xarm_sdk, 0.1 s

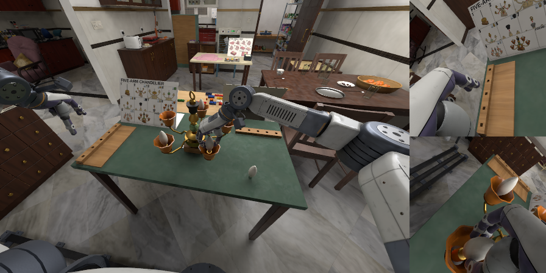R 516 66 979, 1 -4 -100, -11 99 -4, 28, tips 13 26 124, 23 68 125, 6 69 125, -10 43 56, -22 42 51. L 449 551 1077, 8 4 -100, -86 -50 -9, 96, tips 15 10 124, 24 -101 126, 6 -104 125, -10 -40 66, -22 -39 59. Base. Head 11 42. Camera 132 15 1373, 73 13 -67, 18 -98 0
right.set_servo_cartesian([515.8, 65.8, 978.8, -177.7, 0.2, -173.6])
right.set_gripper_position(244)
right.move_thumb(13.5, 26.0, 123.7)
right.move_index(23.5, 68.1, 125.2)
right.move_middle(6.1, 69.1, 125.1)
right.move_ring(-10.3, 42.8, 56.2)
right.move_little(-22.0, 41.7, 50.8)
left.set_servo_cartesian([448.7, 551.1, 1076.5, -174.9, -0.3, -59.6])
left.set_gripper_position(850)
left.move_thumb(14.9, 10.4, 123.5)
left.move_index(23.7, -100.9, 125.9)
left.move_middle(6.2, -104.1, 125.0)
left.move_ring(-9.9, -40.1, 65.8)
left.move_little(-21.6, -39.4, 59.3)
base.move(0.0, 0.0, 0.0)
head.move(10.5, 42.4)

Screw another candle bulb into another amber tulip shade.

right.set_servo_cartesian([515.8, 65.8, 973.7, -177.7, 0.2, -173.6])
right.set_gripper_position(105)
right.move_thumb(18.5, 59.0, 110.7)
right.move_index(21.4, 51.4, 120.2)
right.move_middle(5.1, 52.2, 118.1)
right.move_ring(-10.6, 42.3, 56.0)
right.move_little(-21.6, 41.7, 50.9)
left.move_thumb(15.0, 10.6, 123.5)
left.move_index(23.9, -104.1, 124.7)
left.move_middle(6.2, -104.4, 125.4)
left.move_ring(-9.9, -40.0, 65.7)
left.move_little(-21.3, -39.4, 59.4)
